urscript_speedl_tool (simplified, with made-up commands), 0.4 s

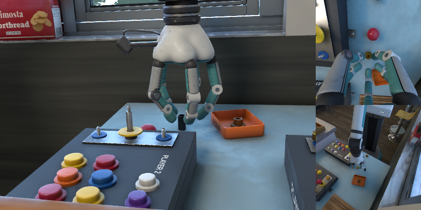R 36 191 599, 0 100 0, 87 0 49, 35, tips 0 -26 146, 24 -8 146, 15 20 146, -15 20 146, -24 -8 146. Base. Camera 1050, -1 28 96, 100 5 0

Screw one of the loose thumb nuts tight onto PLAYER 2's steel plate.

speedl(in_tool([0.000, 0.000, 0.025, 0.00, 0.00, 0.00]), a=5)
rq_move(198)
set_thumb([0.000, 0.000, 0.000])
set_index([0.000, 0.000, 0.000])
set_middle([0.000, 0.000, 0.000])
set_ring([0.000, 0.000, 0.000])
set_little([0.000, 0.000, 0.000])
set_base([0.000, 0.000, 0.000])
